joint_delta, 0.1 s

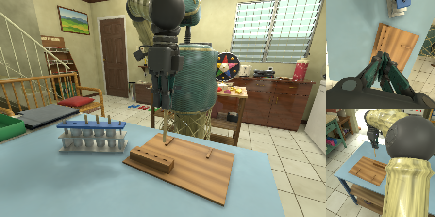R joints 130 -10 44 65 -30 -74 138, 810 211 234, 1 -3 -100, -100 2 -1, 1. Torso joints 518. Camera 1193 415 363, -84 -44 -32, -47 88 1

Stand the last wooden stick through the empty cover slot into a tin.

R521528504504500477460499
